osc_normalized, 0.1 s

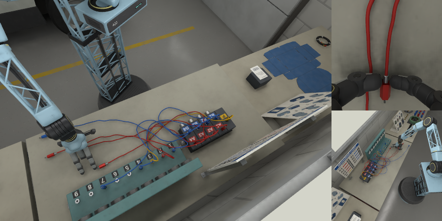R 358 -630 8, 2 -8 -100, 85 -52 6, 11, tips 0 -19 158, 30 125 157, 0 15 160, -30 122 160. Base. Camera 796 -588 907, -19 40 -89, 84 54 6

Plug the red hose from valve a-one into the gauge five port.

[0.000, 0.000, 0.000, 0.000, 0.000, 0.000, 0.96, 0.000, 0.009, 0.001, 0.000, 0.000, 0.000, 0.000, -0.010, 0.000, 0.000, 0.000, 0.000, 0.000, 0.000, 0.000]
